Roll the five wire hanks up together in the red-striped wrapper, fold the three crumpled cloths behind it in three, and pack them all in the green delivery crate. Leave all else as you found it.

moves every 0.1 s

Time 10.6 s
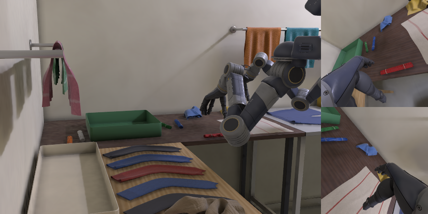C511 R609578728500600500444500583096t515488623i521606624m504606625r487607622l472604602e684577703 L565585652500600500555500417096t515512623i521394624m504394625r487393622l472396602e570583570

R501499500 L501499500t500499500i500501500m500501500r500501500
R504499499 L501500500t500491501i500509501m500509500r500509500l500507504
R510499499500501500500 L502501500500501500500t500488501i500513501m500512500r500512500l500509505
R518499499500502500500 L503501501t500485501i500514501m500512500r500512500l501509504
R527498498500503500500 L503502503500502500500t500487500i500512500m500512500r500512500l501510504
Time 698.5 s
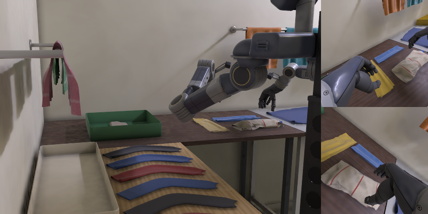C511 R644589718487599495460500592078t515501625i521593626m504593625r487593621l472595607e727543652 L573572691537592515505514401023t515472624i521435625m504434625r488434622l472432609e523566595

R537493511497502507500
R537496511497502508500
R537499510497502508500
R538501510497502508500e504511485
R538502510497502508500e502509489
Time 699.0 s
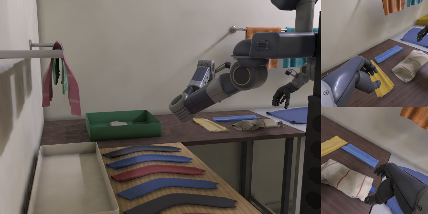C511 R662587724474596490463500593078t515501625i521593626m504593625r487593621l472595607e732548641 L573573691537592515505514401023t515472624i521435625m504434625r488434622l472432609e523566594

R537503510497501507500e500510493
R532503509498501506500e499509496
R527502507498501505500
R520500505499501504500
R512500502499501502500
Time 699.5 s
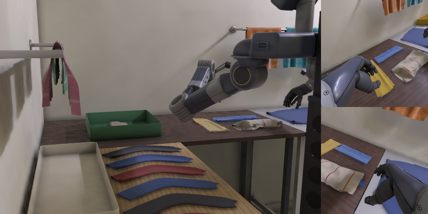C511 R680589729462591486465500594078t515501625i521593626m504593625r487593621l472595607e732552638 L573573691537592515505514401023t515472624i521435625m504434625r488434622l472432609e523566594

R506500500
R502499499500500500500
R499499499
R499499499
hold
hold
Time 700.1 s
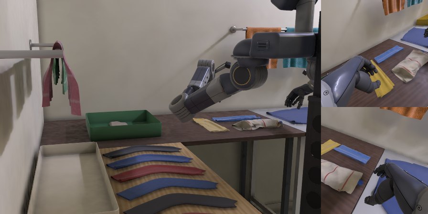C511 R682589730460591486466500594078t515501625i521593626m504593625r487593621l472595607e732553638 L573573691537592515505514401023t515472624i521435625m504434625r488434622l472432609e523566594

R499499499501499501500
R498500500503498501500
R497501500505496502500
R495501500507494503500
R494502501509493503500
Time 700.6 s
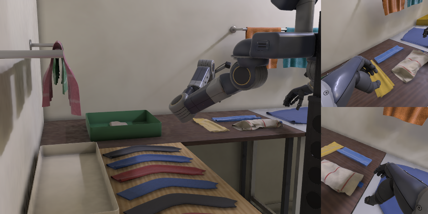C511 R680590730458590491459490591078t515501625i521593626m504593625r487593621l472595607e731556637 L573573691537592515505514401023t515472624i521435625m504434625r488434622l472432609e523566594

R494503501511491504500
R493503501511490505500
R493503501511491504500
R493502502511491504500e492513502
R493502502511490505500e491512504
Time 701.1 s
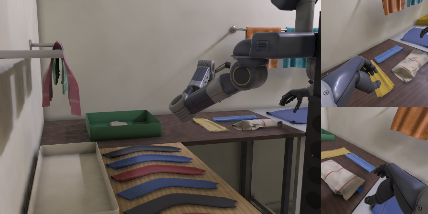C511 R676591732451587501446469578078t515501625i521593626m504593625r487593621l472595607e726565637 L573573691537592515505514401023t515472624i521435625m504434625r488434622l472432609e523566594

R493503501511490505500e490513505
R493503501511491504500
R493503502511491504500
R493503502511491505500
R493505501511491505500
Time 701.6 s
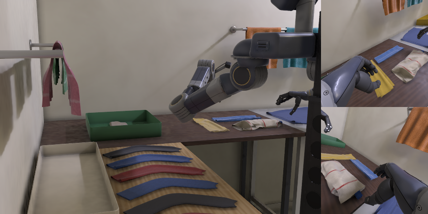C511 R673593734444582508438451561078t515501625i521593626m504593625r487593621l472595607e720572640 L573572691537592515505514401023t515472624i521435625m504434625r488434622l472432609e523566595

R493506501510491504500
R493508501508492504500
R493510500506493504500
R493512499505494504500
R493512499505495504500
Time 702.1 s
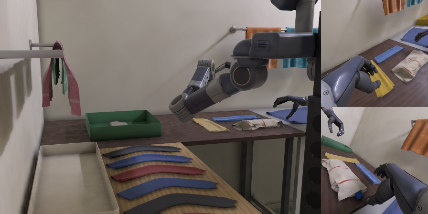C511 R668599735435575511435437543078t515501625i521593626m504593625r487594621l472595607e714576645 L573573691537592515505514401023t515472624i521435625m504434625r488434622l472432609e523566595

R494512499504495503500
R495509499503496502500
R496506499502497502500
R498504499
hold
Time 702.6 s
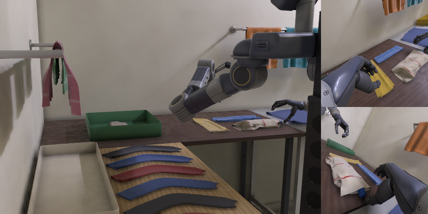C511 R666603735431572510435433537078t515501625i521593626m504593625r487593621l472595607e711577648 L573573691537592515505514401023t515472624i521435625m504434625r488434622l472432609e523566595

R500499498501500500500
R500499498
R500499499500500500500
hold
R499499499
hold
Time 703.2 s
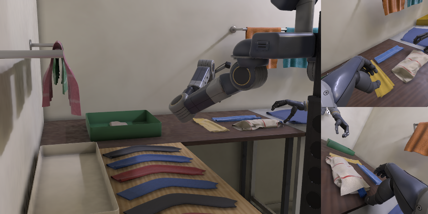C511 R666603735431572511435433536078t515501625i521593626m504593625r487594621l472595607e711577648 L573573691537592515505514401023t515472624i521435625m504434625r488434622l472432609e523566595

R498499498e502498500
R496499497
R495499497
R493499497
R493499496
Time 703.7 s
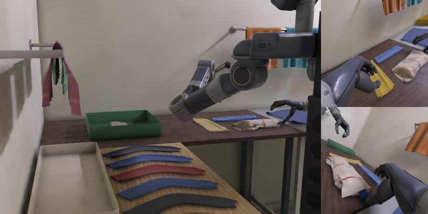C511 R665603734431572511435433536078t515501625i521593626m504593625r487593621l472595607e711577647 L573573691537592515505514401023t515472624i521435625m504434625r488434622l472432609e523566595

R493499496
R493500497
R493499497
R493499496
R493499496
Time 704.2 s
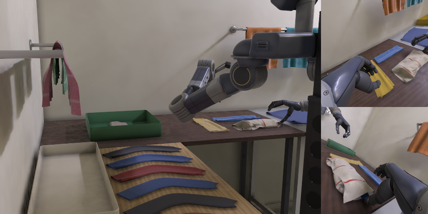C511 R660604733432572511435433536078t515500625i521593626m504593625r487594621l472595607e710579645 L573573691537592515505514401023t515472624i521435625m504434625r488434622l472432609e523566595

R493499497
R494499497
R495499497
R496499498
hold
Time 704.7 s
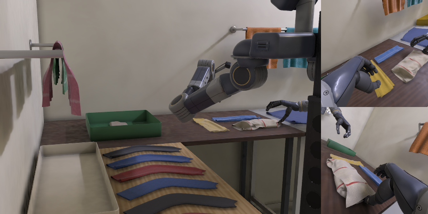C511 R658604732431572511435433536078t515500625i521593626m504593625r487594621l472595607e710581644 L573573691537592515505514401023t515472624i521435625m504434625r488434622l472432609e523566595

hold
Rt501500499
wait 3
R499499498t500500501
R498499498
R497499498
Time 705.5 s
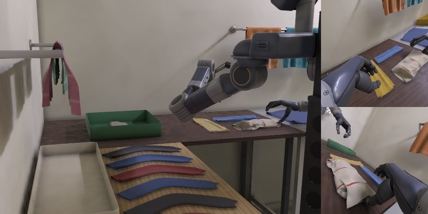C511 R657604732431572511435433536079t515500624i521593626m504593625r487593621l472595607e710581644 L573573691537592515505514401023t515472624i521435625m504434625r488434622l472432609e523566595

R496499498
R494500497
R494500497
R494499497
R494499497
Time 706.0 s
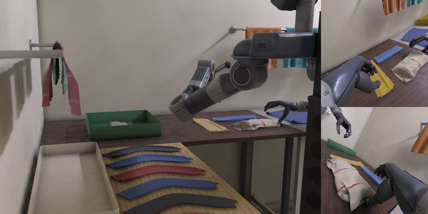C511 R655604731431572511435433536079t515500625i521593626m504593625r487594621l472595607e709582643 L573573691537592515505514401023t515472624i521435625m504434625r488434622l472432609e523566595

R493499497e501499499
R494499497
R495499497
R496500497
R497499498t501501499
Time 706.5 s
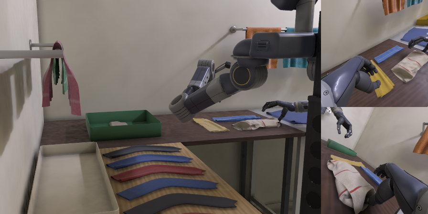C511 R652604730431572511435433536079t515500625i521593626m504593625r487594621l472595607e709582642 L573573691537592515505514401023t515472624i521435625m504434625r488434622l472432609e523566595

R498499498
hold
hold
Rt500499501
hold
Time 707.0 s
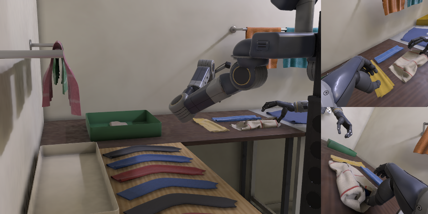C511 R651604730431572511435433536078t516501624i521593626m504593625r487594621l472595607e709582642 L573573691537592515505514401023t515472624i521435625m504434625r488434622l472432609e523566595

hold
hold
R500498500
R501498501
R502497501
R502496502
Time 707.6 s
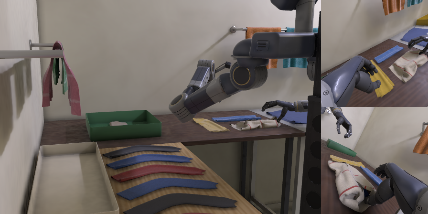C511 R652604731431572511435433536079t515500625i521593626m504593625r487593621l472595607e709582643 L573573691537592515505514401023t515472624i521435625m504434625r488434622l472432609e523566595

R501494503
R500493504
R499492504
R498491503
R496491502
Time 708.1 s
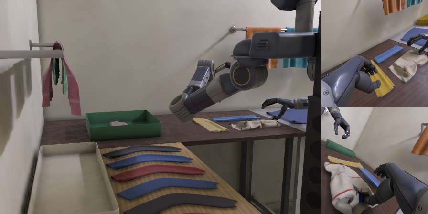C511 R652600733431572511435433536079t515500625i521593626m504593625r487594621l472595607e709580645 L573573691537592515505514401023t515472624i521435625m504434625r488434622l472432609e523566595

R494492502
R492494502
R490495501
R489496500
R488497499
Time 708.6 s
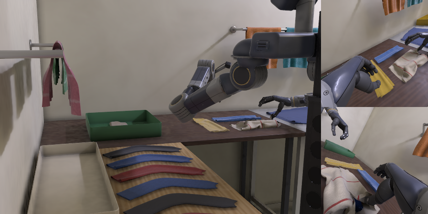C511 R648598735431572511435433536079t515500625i521593626m504593625r487594621l472595607e708580647 L573573691537592515505514401023t515472624i521435625m504434625r488434622l472432609e523566595

R486497498
R485497498500501500500
R485498499501502500500e499501499
R484498499501503500500
R484497498501503499500
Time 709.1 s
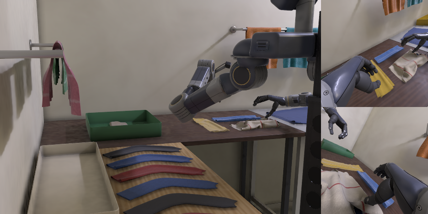C511 R639597735432572513436433538079t515500625i521593626m504593625r487594621l472595607e707581646 L573572691537592515505514401023t515472624i521435625m504434625r488434622l472432609e523566594

R483497498501504499500
R483497499501504500500
R483498499501504500500
R483498500501505499500
R484498501501506498500
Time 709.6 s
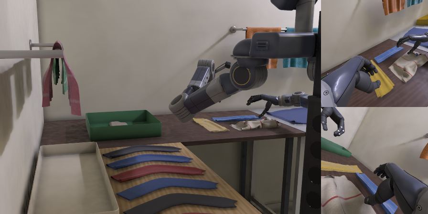C511 R630596735434573519438433542078t515500625i521593626m504593625r487594621l472595607e705584645 L573573691537592515505514401023t515472624i521435625m504434625r488434622l472432609e523566595

R484498502500507498500
R485498503500508498500
R486498504500507498500e501498503
R488498503501506498500e502496504
R492498502501504499500
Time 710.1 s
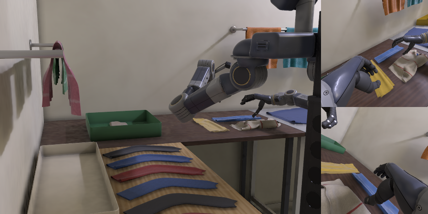C511 R623595737439575526441435549078t515500625i521593626m504593625r487594621l472595607e705584645 L573573691537592515505514401023t515472624i521435625m504434625r488434622l472432609e523566595

R495499500500503500500
R497499499
hold
hold
R500499497500501499500t500507500i500493500m500492500r500494500l500496502
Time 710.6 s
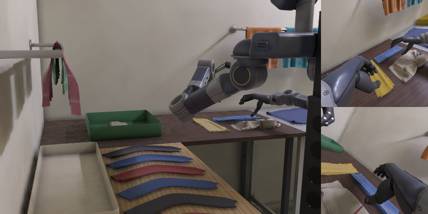C511 R621595738441575529443436551078t515500625i521593626m504593625r487593621l472595607e705583645 L573573691537592515505514401023t515472624i521435625m504434625r488434622l472432609e523566595

R500499495498502497500t500511500i500489500m500489500
R500497493496504495500t499500500i500501500m500500499r500495500l500495501
R500497491494506493500t500505500i500498500m500499500r500494500l500494501
R500497488493508492500t500501500i500497500m500497500r500496500l500496500
R500496486492509491500i500497499r500497500
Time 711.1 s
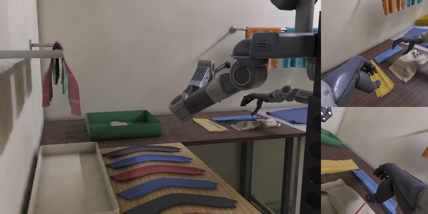C511 R622595734452583527442446561063t515508625i521586626m504586625r487584621l472586609e713575647 L573573691537592515505514401023t515472624i521435625m504434625r488434622l472432609e523566595

R499496485492509491500t500502500i500497500e511478511
R499496486492509491500t500504500e502490509
R500496486491510490500t500501499
R501496487491510490500t500502500i500498500m500499500
R500497487492510490500t499500500i501500500
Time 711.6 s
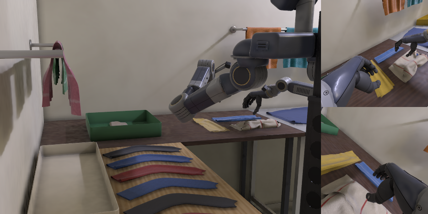C511 R623594727472594520446468578057t515511624i521582626m504583625r487583621l472586609e715569652 L573573691537592515505514401023t515472624i521435625m504434625r488434622l472432609e523566595

R500497487492510490500
R499498487491509491500i500501500
R499500488490508491500m500501500
R500503489489508491500
R500506490488507491500
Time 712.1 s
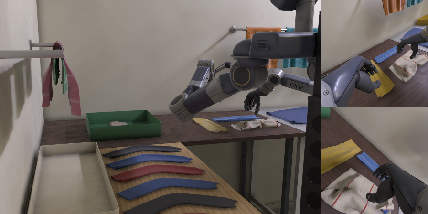C511 R623594720491599506457491590057t515511625i521583626m504583625r487583621l472586609e709565661 L573573691537592515505514401023t515472624i521435625m504434625r488434622l472432609e523566595

R499508491488506492500e487487519
R499508492488506493500
R500508492488506493500
R500508492490505494500
R499509494492503495500
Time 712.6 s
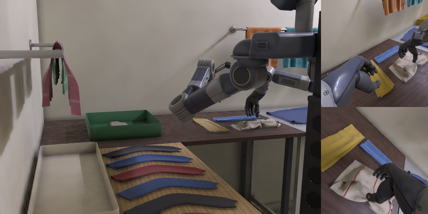C511 R624599716504599484467516593057t515511625i521583626m504583625r487583621l472586609e702560669 L572573691537592515505514401023t515472624i521435625m504434625r488434622l472432609e523566595

R500509495495502496500
R500508496497501498500
R500508497
R500507498
R501506498
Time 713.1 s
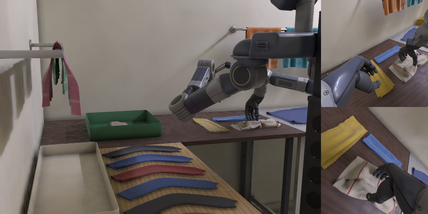C511 R624604714507597478470523593057t515511625i521583626m504583625r487583621l472586609e700561670 L573573690537592515505514401023t515472624i521435625m504434625r488434622l472432609e523566595

R501504498
R500502499
R499501499
hold
hold
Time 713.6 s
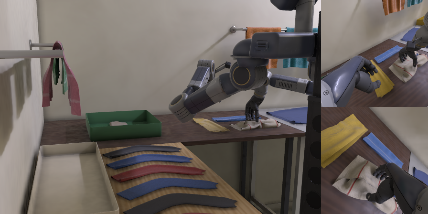C511 R624606714507597478470523593057t515511625i521583626m504583625r487583621l472586609e700562669 L573573691537592515505514401023t515472624i521435625m504434625r488434622l472432609e523566595

hold
hold
R500499498t500504500i500495500m500495500r500495500l500494500
R501499497499500500500
R501499497498500499500t500504500i500495500m500495500r500495500l500494500
R501499497497500499500t500504500i500495500m500495500r500495500l500496500
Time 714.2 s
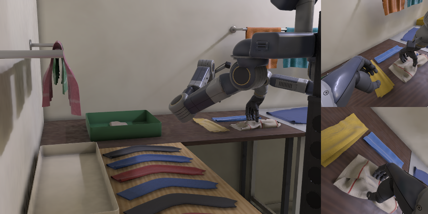C511 R624606713508597476470525592048t515515625i521578626m504578625r487578621l473579609e700562670 L573573690537592515505514401023t515472624i521435625m504434625r488434622l472432609e523566595

R500499497497500499500t500504500
R500500497498501499500t500502500m500499500r500494500l500495500
R500500497498500499500t501508499i500495499m500498500r500494500l500494500
R501499497t500501500i500500499m500499500r500501500l500501500e499496503
R501499498499500500500i500501500
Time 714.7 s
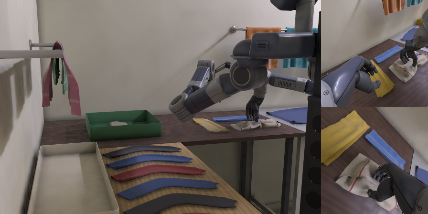C511 R624606712509596473470529591037t515521624i521572625m504574625r487571621l473573609e700561671 L572573691537592515505514401023t515472624i521435625m504434625r488434622l472432609e523566595

hold
Rt500499500
hold
Rt500505500i500496500m500496500r500496500l500495500
R499499500497500499500i500495500m500495500r500495500
R499499501494500498500t500503500i500499500m500499500r500494500l500494500
R499499503490500496500t500507498i500497499m500498499r500494500l500495500
